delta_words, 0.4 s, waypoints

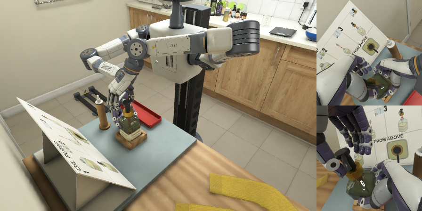R -132 569 621, 51 58 -63, -78 1 -63, 46, tips 15 5 124, 15 87 125, 6 45 63, -10 43 56, -22 42 51. L -137 470 626, 12 99 5, 89 -14 44, 50, tips 15 -14 124, 21 -79 125, 4 -78 125, -12 -79 122, -28 -81 109. Base. Camera 678, 0 61 79, 100 1 0

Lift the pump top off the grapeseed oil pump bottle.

R right 0 tipaway 0 close 15t500517499i501485499m500500500r500500500l500500500 L right 15 down 27 near 16 tipnear 3 ccw 2 tipleft 7 close 14t500493500i500507500m500509500r500508500l501507500 B500500500
